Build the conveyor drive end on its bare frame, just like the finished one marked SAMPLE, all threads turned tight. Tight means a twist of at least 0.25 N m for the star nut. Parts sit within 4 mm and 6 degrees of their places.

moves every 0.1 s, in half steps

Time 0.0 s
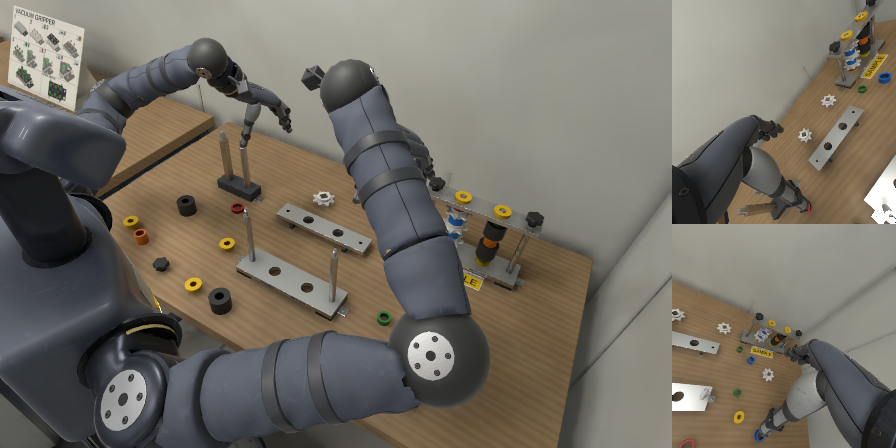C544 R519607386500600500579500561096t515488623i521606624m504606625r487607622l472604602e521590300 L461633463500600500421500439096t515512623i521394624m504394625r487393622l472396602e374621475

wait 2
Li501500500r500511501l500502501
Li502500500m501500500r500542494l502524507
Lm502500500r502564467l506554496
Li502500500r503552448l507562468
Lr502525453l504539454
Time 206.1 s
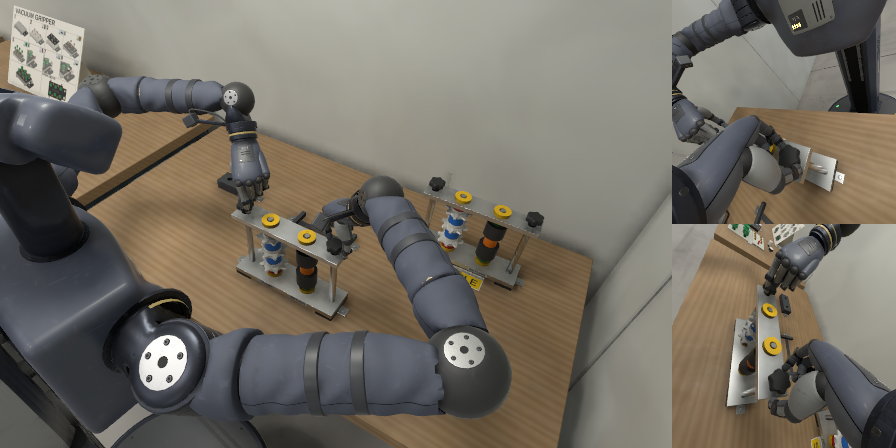C544 R502658401501600500449501586029t515516624i515577625m506544574r490540566l479539559e532605304 L451658432501600500474500597017t524474624i514429625m506455563r490457556l478459551e371616469

hold
hold
R498500501t500502500i500498500
R497500502501500502500t500510500i500490500
Rt500512500i500489500
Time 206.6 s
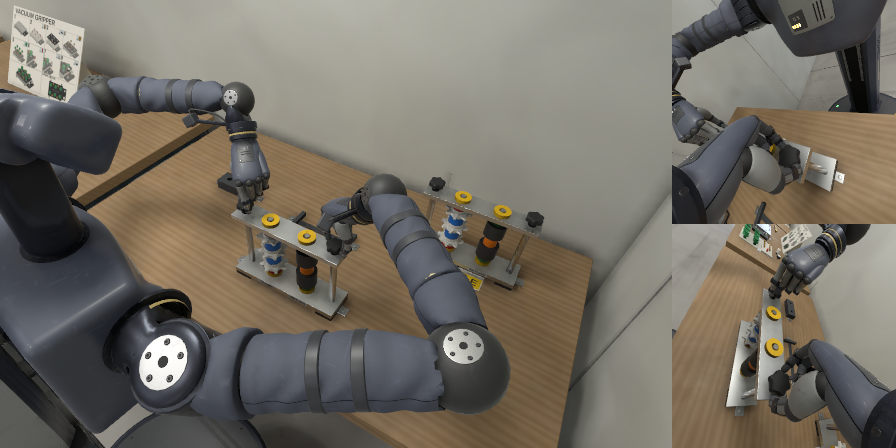C544 R501658401500600500445500584022t515521624i515572625m506544574r490540566l479539559e532605305 L451658432501600500474500597016t524473624i514429625m506455563r490457556l478459551e371616469

Rt500508500i500493500
Rt501509498i501491498m500500499r500500499
Rt502524492i503476492m500500497r500500497l500501498
Rt504538484i506463483l501500497
Rt504538484i506463483m500500497r500500497l501501497
R497498499502512499500t505541483i507461482m500500497r500500497l501501498
R496498497500526500500m500500497l501501498
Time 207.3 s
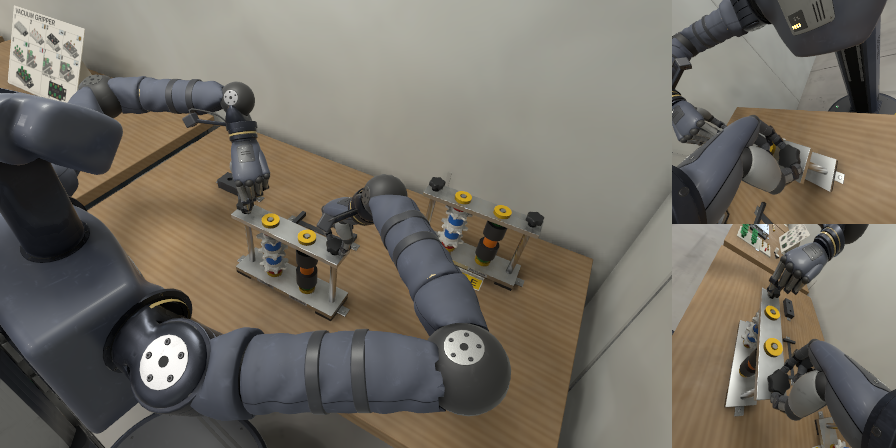C544 R502658401500600500448500586017t514524624i516569625m506544570r490540562l479540556e532605304 L451658432501600500474500597017t524474624i514429625m506455563r490457556l478459551e371616469

R496498497500532500500m500500497r500500497l500500498
R497498499500532500500m500500497l500500498
R498498501500532500500t509540483m500500497r500501497l500500498e493478492
R500498500500534500500
R500498500502534499500t513540483m500500497r500501498l500501498
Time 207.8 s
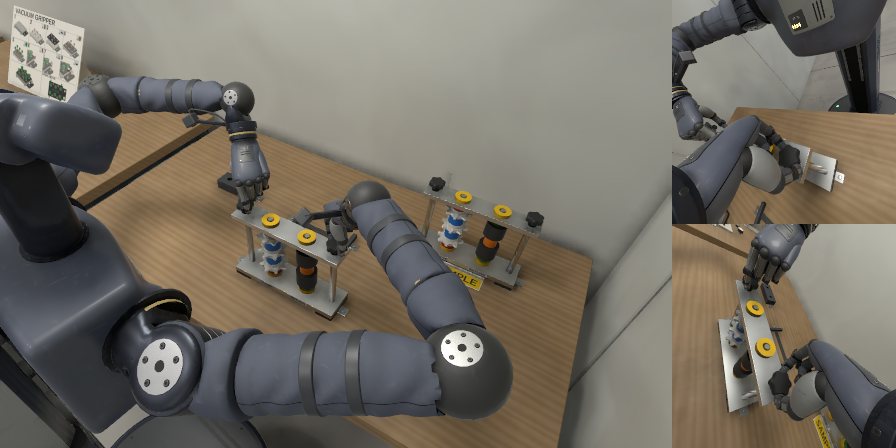C544 R501658401500600500476500597016t508525623i517569625m506544566r490541558l479540553e531601301 L451658432501600500474500596017t523473624i514429625m506455563r490457556l478459551e371616469

R503498501502534499500
R503498501499534498500t517540483m500501498r500501498
R503498501499532498500
R502498499500522500500t521541482m500501499r499501499l500501499
R503498498
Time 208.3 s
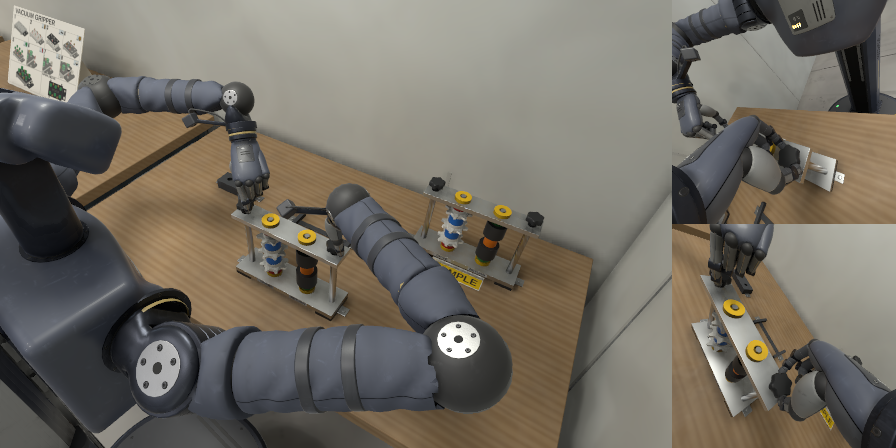C544 R501658401500600501501499600015t503525623i519567625m506545563r490542556l478541551e530599302 L451658432501600500474500596017t523473624i514429625m506455563r490457556l478459551e371616469

R503498498499504498500t524541482r499501499
Rt525541482i503464483
R499500498500500500500 L499500498500500500500
Rt526541482r500501500
hold
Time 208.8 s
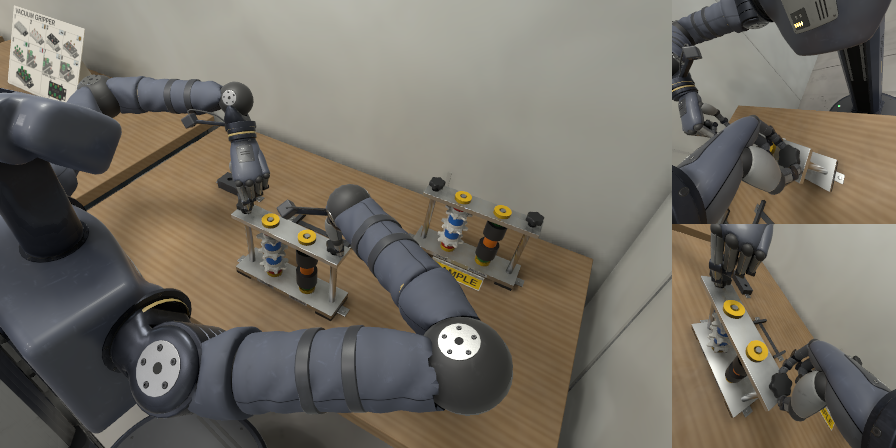C544 R501658401499600501500499600016t503525623i518567625m506545563r489543556l478542551e530599302 L451658432501600500472501596017t523474624i514429625m506455563r490457556l478459551e370616469

hold
Rt522536486i503469487 Lt493467487i506538484
R502498499t511516497i500486496 L499500498500508500500t494486496i503517496
R503498498499506498500t500499500i501500500 L496500497501510502500t500501500i500499500
R505498497t500498500i501501500 Lt499502500i500498500
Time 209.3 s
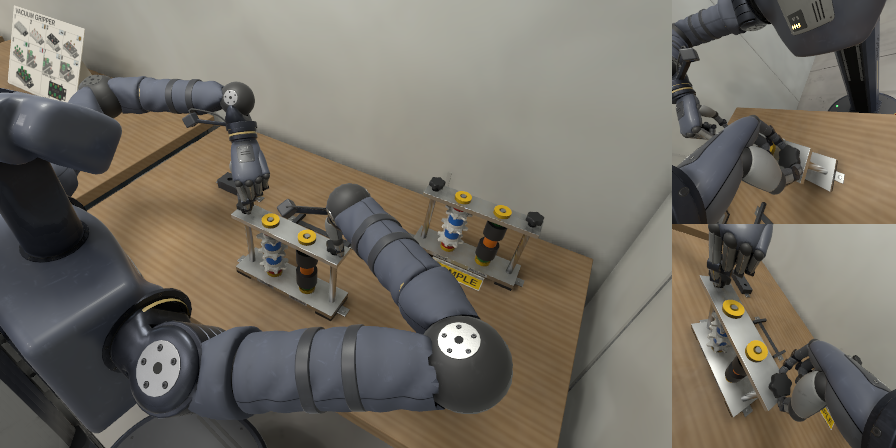C544 R501658401500600501501499600018t503524623i518569625m506545563r490543556l478542551e530599302 L451658432500600500475500597019t524475624i514428625m506455563r490457556l478459551e371616469

Rt500497500i500503500 Lt498503500i500497500
Rt500496500i500503500 Lt499503500i500497500
Rt505489500i500510500m500499504r500498503l500498503 Lt496512500i500490500m500501504r500501504l500501501
Rt508489501i498515500m500499506r500499503l500499503 Lt495512500m500502507l501502505
Rt509492501i497511500r500498506l501498506 Lt494509500i501495500m500502507r500502507l500501504
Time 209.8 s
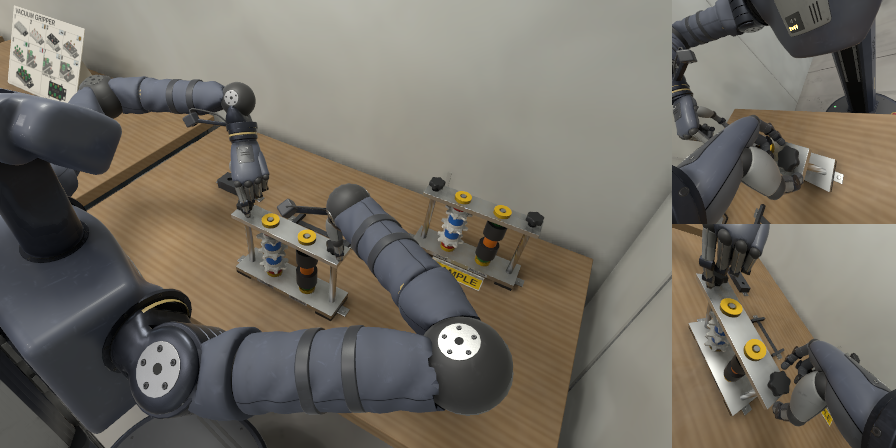C544 R501658401500600501502499600035t508513623i517582626m506544567r490542558l478541553e530599302 L451658431500600500476500597035t519487624i514418625m506456568r490458559l479460554e372616469

Rt507497501i498503500m500500506r500499503l501500504 Lm500501507l500501503
Ri499498500m500500506r500500502l500500503 Lt497501500r499500503l500500502
Rt503500501r500498503l500500502 Lr500500502
R500498500t502501500 Lm500499502r500500502l501500502
R499484498r500499503 L498486501r500501503
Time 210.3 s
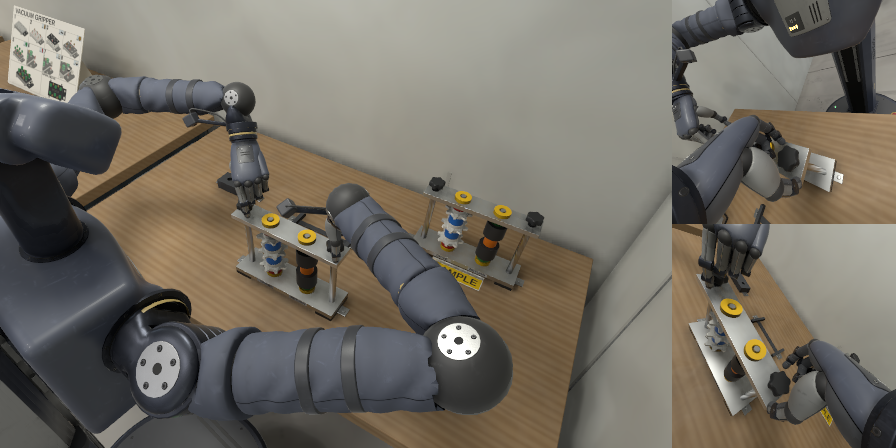C544 R501658401500600501502499600036t515512624i515582626m506544574r490539564l478540558e530598302 L451658431500600500476500597036t516489624i515418625m506457574r490459564l479460557e372616469

R500466496l501500501 L493468504r500500502l500500502
R510448481r500501501 L475450509r500500501l500500502
R520436461r500501501 L454438516
R530438442l500499501 L437438523e441478496
R538448428r500500501 L428444527e437480494
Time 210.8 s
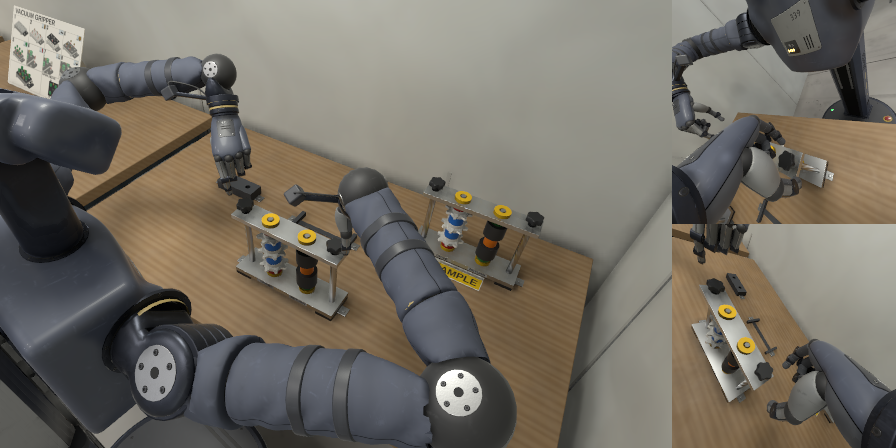C544 R506643391500600501503499600036t515512624i515582626m506544574r490540565l479539559e528600291 L440643436501600500476500597037t516489624i515418625m506456575r490459566l479461559e363612468

R535462435 L434458521e442490494
R527472450 L449472515e453496494
R517484472 L471484509
hold
R503500501
